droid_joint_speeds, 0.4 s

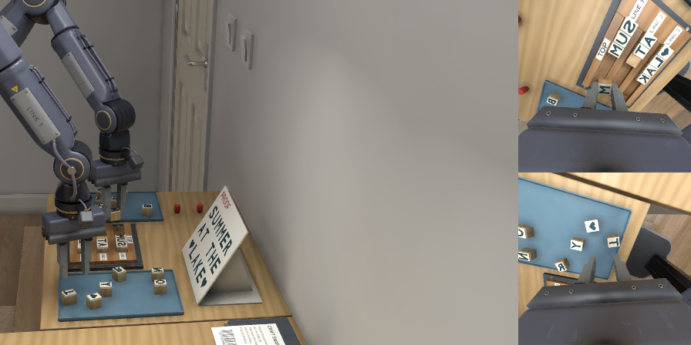R joints -41 45 -35 112 9 33 67, 415 -117 61, 0 0 -100, -88 -48 0, 33. L joints -1 40 7 104 -36 45 -22, 458 163 68, -1 0 -100, -83 -55 0, 23. Torso joints 498. Base. Camera 644 -1494 796, 8 93 -35, 100 -6 8

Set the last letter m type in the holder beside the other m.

[0.19, -0.04, 0.01, 0.08, -0.07, -0.12, -0.23, 0.70, -0.02, 0.21, 0.17, -0.18, -0.15, 0.08, -0.60, 1.00, 0.000, 0.000, 0.000, 0.000]
